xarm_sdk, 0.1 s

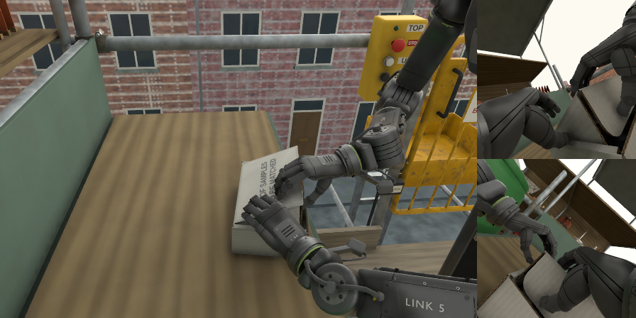R 458 1 124, 55 5 -83, 83 9 55, 50, tips 13 9 105, 17 72 105, 3 71 105, -11 67 102, -23 68 92. L 520 41 120, 22 -78 -59, -49 44 -76, 36, tips 13 -17 105, 18 -65 105, 4 -65 106, -11 -65 102, -23 -67 92. Base. Camera 624 498 559, -9 -83 -56, -99 10 1
right.set_servo_cartesian([458.2, 1.3, 124.2, 146.3, 0.3, 96.1])
right.set_gripper_position(531)
right.move_thumb(13.4, 8.7, 104.8)
right.move_index(17.4, 72.4, 105.0)
right.move_middle(3.3, 71.0, 105.2)
right.move_ring(-10.6, 67.4, 102.0)
right.move_little(-22.9, 67.6, 91.6)
left.set_servo_cartesian([519.7, 40.6, 119.8, -128.0, -16.2, -151.7])
left.set_gripper_position(376)
left.move_thumb(13.1, -16.7, 104.9)
left.move_index(17.6, -65.1, 105.2)
left.move_middle(3.7, -64.8, 105.5)
left.move_ring(-10.9, -65.0, 102.4)
left.move_little(-22.9, -66.6, 91.9)
base.move(0.0, 0.0, 0.0)

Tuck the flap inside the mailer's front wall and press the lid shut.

right.set_servo_cartesian([458.4, 3.4, 119.7, 155.8, -0.1, 96.6])
right.set_gripper_position(364)
right.move_thumb(12.4, 12.7, 104.8)
right.move_index(17.4, 69.4, 106.0)
right.move_middle(3.3, 70.0, 105.2)
right.move_ring(-10.6, 65.9, 101.9)
left.set_servo_cartesian([518.2, 39.7, 115.1, -128.3, -16.3, -151.6])
left.set_gripper_position(549)
left.move_thumb(13.2, 0.2, 104.8)
left.move_index(17.6, -64.9, 105.1)
left.move_middle(3.7, -63.9, 105.0)
left.move_ring(-10.9, -65.1, 102.4)
left.move_little(-23.0, -66.7, 91.9)
base.move(-0.1, 0.0, 0.0)
